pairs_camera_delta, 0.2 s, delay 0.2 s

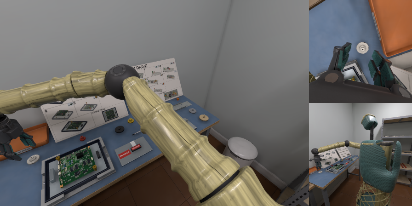R -577 203 603, 0 82 58, 13 -57 81, 60. Base. Head -20 35. Camera 606, 0 -81 -58

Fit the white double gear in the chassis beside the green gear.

position x=-2 y=+20 z=+14 rotation rx=+0.1 ry=-0.2 rz=+0.1 | base forward=+0 left=+0 turn_left=+0.0
